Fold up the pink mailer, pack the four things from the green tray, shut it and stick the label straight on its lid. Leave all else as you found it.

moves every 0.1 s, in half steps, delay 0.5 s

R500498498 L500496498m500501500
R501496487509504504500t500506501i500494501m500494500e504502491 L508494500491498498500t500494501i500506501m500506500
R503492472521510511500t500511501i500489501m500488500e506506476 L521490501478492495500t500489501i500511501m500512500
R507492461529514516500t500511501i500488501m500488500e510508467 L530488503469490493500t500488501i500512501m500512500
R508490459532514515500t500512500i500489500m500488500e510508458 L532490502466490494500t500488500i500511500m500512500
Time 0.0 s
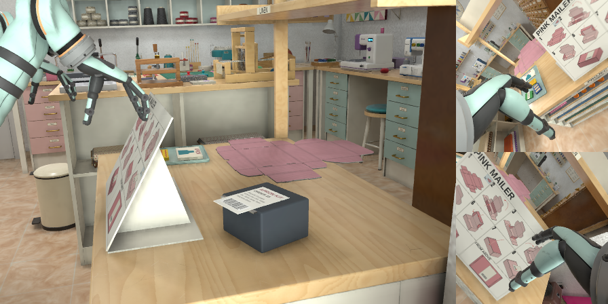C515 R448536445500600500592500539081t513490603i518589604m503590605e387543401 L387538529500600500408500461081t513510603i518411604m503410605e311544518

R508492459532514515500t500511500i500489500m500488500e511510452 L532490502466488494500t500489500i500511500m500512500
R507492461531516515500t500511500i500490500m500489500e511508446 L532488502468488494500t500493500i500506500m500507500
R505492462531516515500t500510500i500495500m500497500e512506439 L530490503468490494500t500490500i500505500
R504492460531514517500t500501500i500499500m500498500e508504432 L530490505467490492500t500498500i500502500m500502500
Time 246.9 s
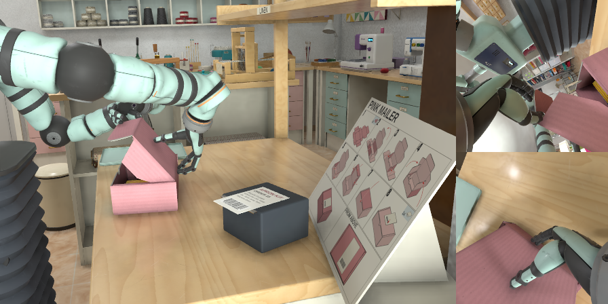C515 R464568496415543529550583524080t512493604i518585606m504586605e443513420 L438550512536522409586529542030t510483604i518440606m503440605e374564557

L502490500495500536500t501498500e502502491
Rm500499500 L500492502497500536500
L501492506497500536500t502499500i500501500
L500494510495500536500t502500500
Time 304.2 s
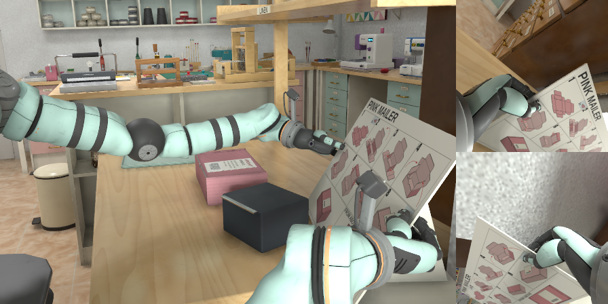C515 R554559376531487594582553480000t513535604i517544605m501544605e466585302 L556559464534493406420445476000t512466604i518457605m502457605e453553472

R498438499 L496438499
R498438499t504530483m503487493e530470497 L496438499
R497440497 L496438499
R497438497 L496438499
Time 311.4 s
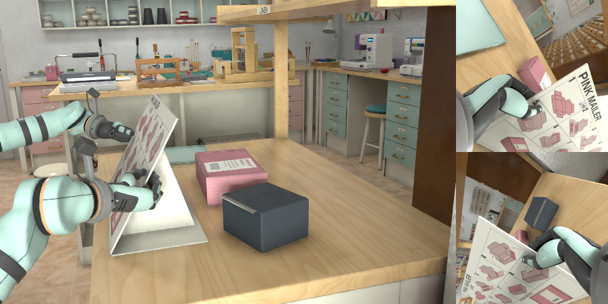C515 R463559427504487599584554504003t513532604i518547605m504548606e399585332 L441559512558492419430445455003t512470604i517455605m502454605e339554491

Rt500497500 Lm500498500
hold
hold
hold
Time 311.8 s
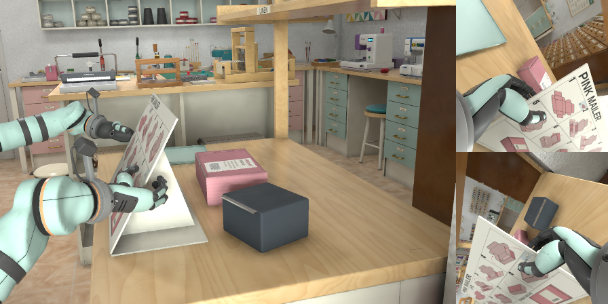C515 R463559427504487599584554504037t513515604i518565605m504563605e399585332 L441559512558492419430445455038t513487604i517436606m503436605e339554491

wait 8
R500496490 L493496506500498500500
R502496477 L489494521502496501500
R504494468 L487494532505492503500
R505494464500502500500 L488494534505492503500
R503496462 L485494532505492503500
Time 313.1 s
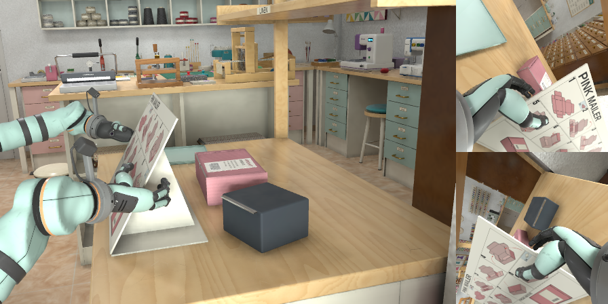C515 R463559427504487599584554504050t512508604i518570605m504571605e399585332 L441559512558492419430445455050t513492604i517430605m503429605e339554491

R501494461 L482492533505490505500
R492490459496504501500 L471490532505488505500
R478488454492510502500 L456486530506486507500
R466480455494512501500 L439480521507486504500
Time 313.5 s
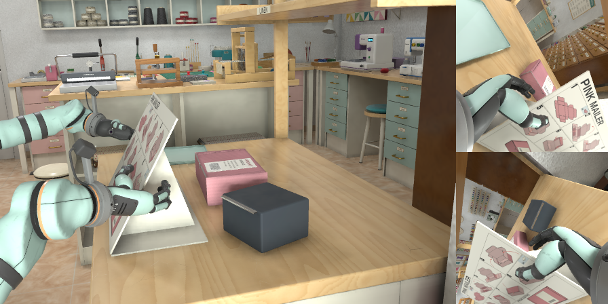C515 R464559423504487599584554503050t512508604i518570605m504571605e399585328 L440559516561494421432445452050t513492604i517430605m503429605e338553493

R461472460496508501500e487502472 L429470512504492501500
R458466465 L420464503500498502500
R457462469 L417462496
R456460472 L414460493
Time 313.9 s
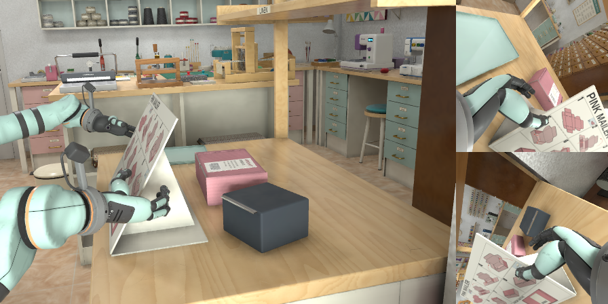C515 R464558414506489599584554501050t512508604i518570605m504571605e398585321 L436558525567499425437445445050t513492604i517430605m503429605e335552496

R456460472 L414458493500502498500
R466466480 L433468494
R483484490 L468484496
R497496497
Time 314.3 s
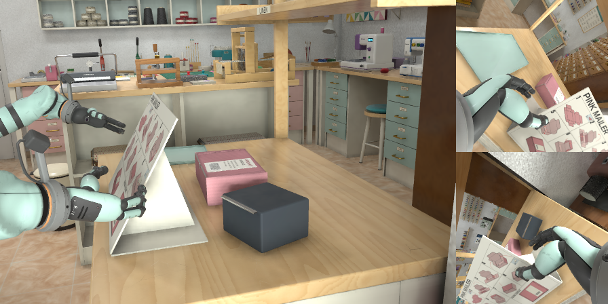C515 R456553405513493599583555493050t512508604i518570605m504571605e394585314 L421553528572504431444445438050t513492604i517430605m503429605e318559502

R502498500
hold
hold
L496494499
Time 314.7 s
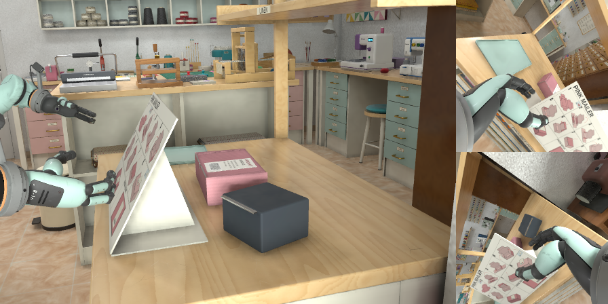C515 R448546399513492599583555493050t512508604i518570605m504571605e393584309 L404546527572504431444445438050t513492604i517430605m503429605e300560505

R497496497
L498496500
hold
hold
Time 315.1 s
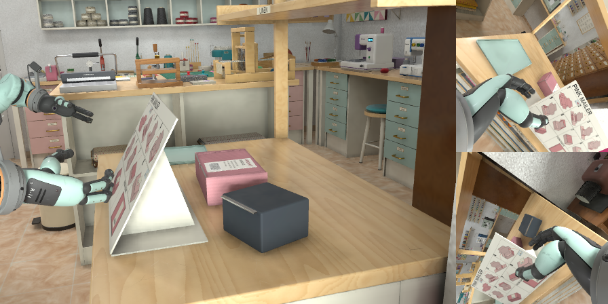C515 R448545399512492599583555494050t512508604i518570605m504571605e393584309 L404546527571504430443445439050t513492604i517430605m503429605e300560505

hold
R498496499
hold
hold
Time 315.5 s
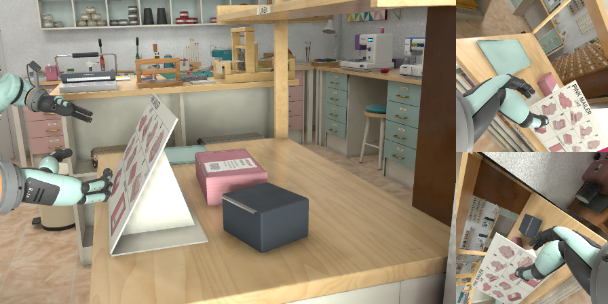C515 R447545399512492599583555494050t512508604i518570605m504571605e393584309 L403545527571504430443445439050t513492604i517430605m503429605e300560505

hold
hold
hold
hold
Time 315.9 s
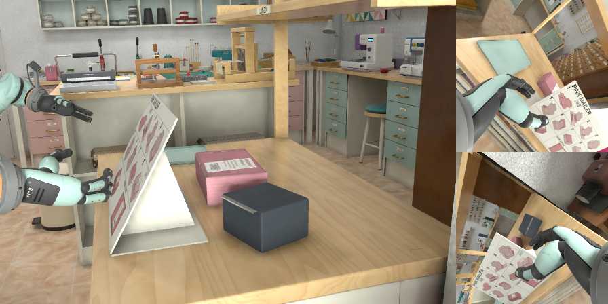C515 R447545399512492599583555494050t512508604i518570605m504571605e393584309 L403545527571504430443445439050t513492604i517430605m503429605e300560505

hold
hold
hold
hold
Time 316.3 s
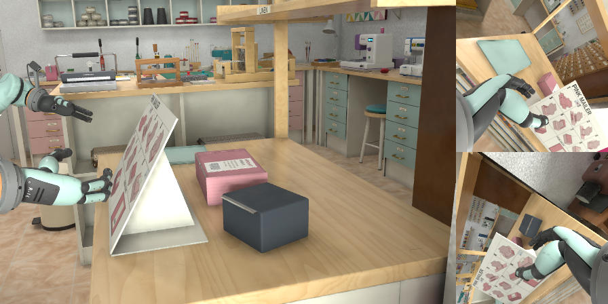C515 R447545399512492599583555494050t512508604i518570605m504571605e393584309 L403545527571504430443445439050t513492604i517430605m503429605e300560505

done
